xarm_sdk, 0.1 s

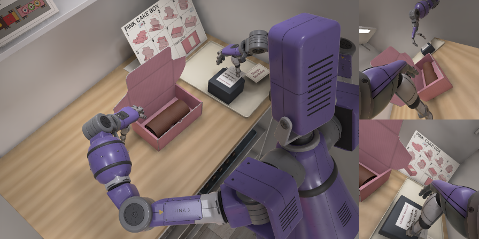R 522 -292 153, 0 0 -100, 100 -4 0, 89, tips 15 -5 124, 21 99 125, 4 98 125, -13 99 122. L 572 189 167, 16 -17 -97, -11 98 -19, 96, tips 15 12 123, 21 -106 124, 4 -106 125, -12 -107 121. Base. Camera -63 572 1178, 43 -42 -80, -72 -70 -2
right.set_servo_cartesian([521.9, -292.5, 152.5, 179.7, -0.1, 87.8])
right.set_gripper_position(786)
right.move_thumb(15.0, -5.1, 124.2)
right.move_index(21.2, 98.9, 125.0)
right.move_middle(4.2, 98.5, 125.0)
right.move_ring(-12.7, 98.8, 121.5)
left.set_servo_cartesian([572.3, 188.7, 166.6, -168.9, 8.1, -172.2])
left.set_gripper_position(850)
left.move_thumb(14.9, 12.3, 122.9)
left.move_index(21.0, -105.8, 124.0)
left.move_middle(3.9, -106.1, 125.5)
left.move_ring(-12.2, -106.9, 121.3)
base.move(0.0, 0.0, 0.0)

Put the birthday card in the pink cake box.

right.set_servo_cartesian([508.8, -344.6, 150.3, 180.0, 0.0, 86.8])
right.set_gripper_position(785)
right.move_middle(4.2, 98.3, 124.7)
right.move_ring(-12.7, 99.0, 121.5)
left.set_servo_cartesian([572.5, 188.7, 166.4, -169.0, 8.1, -172.2])
left.set_gripper_position(849)
left.move_thumb(14.9, 12.5, 123.3)
left.move_index(21.0, -105.6, 123.7)
left.move_middle(3.7, -106.6, 124.9)
left.move_ring(-12.2, -107.1, 121.2)
